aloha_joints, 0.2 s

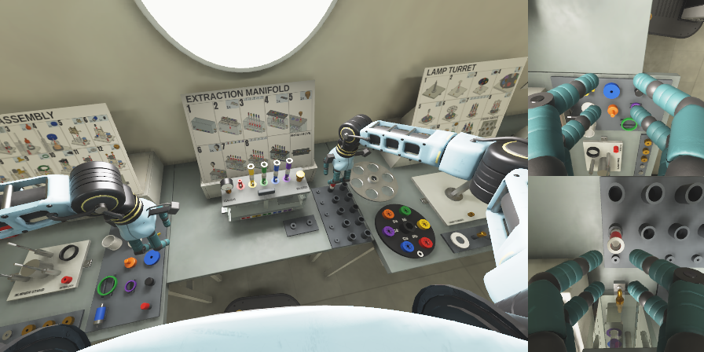R joints 75 48 -101 78 -96 67 28, 519 -294 117, 0 0 -100, -100 -9 0, 24, tips 18 -20 131, 19 20 131, -19 20 131, -19 -20 131. L joints 105 76 -124 140 -102 75 -108, 317 243 220, 0 0 -100, -99 -12 0, 32, tips 19 24 131, 19 -24 131, -19 -24 131, -19 23 131. Torso joints 828. Base. Head -5 55. Camera 125 -6 717, 57 -5 -82, -9 -100 0
[1.840, 1.318, -2.160, 2.437, -1.786, 1.304, -1.890, 0.29, 0.019, 0.024, 0.131, 0.019, -0.024, 0.131, -0.019, -0.024, 0.131, -0.019, 0.023, 0.131, 1.318, 0.833, -1.760, 1.367, -1.672, 1.171, 0.480, 0.22, 0.018, -0.020, 0.131, 0.019, 0.020, 0.131, -0.019, 0.020, 0.131, -0.019, -0.020, 0.131, 0.828, 0.000, 0.000, 0.000, -0.089, 0.961]

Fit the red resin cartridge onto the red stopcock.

[1.840, 1.318, -2.160, 2.437, -1.786, 1.304, -1.890, 0.28, 0.019, 0.024, 0.131, 0.019, -0.024, 0.131, -0.019, -0.023, 0.131, -0.019, 0.024, 0.131, 1.299, 0.821, -1.763, 1.343, -1.674, 1.151, 0.472, 0.22, 0.018, -0.020, 0.131, 0.019, 0.021, 0.131, -0.019, 0.020, 0.131, -0.019, -0.021, 0.131, 0.828, 0.000, 0.000, 0.000, -0.092, 0.960]
